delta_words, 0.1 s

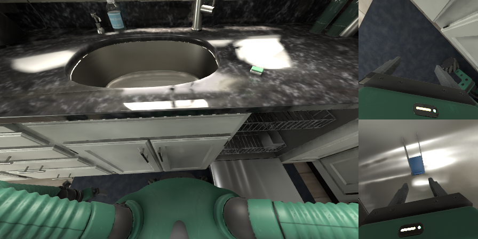R 517 890 -42, 0 100 0, 5 0 -100, 65. L -480 813 23, 1 100 0, 86 0 52, 110. Base. Camera 1157, 0 81 58, 100 0 0

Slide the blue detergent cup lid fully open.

R left 2 down 24 near 3 tipaway 0 close 33 L right 0
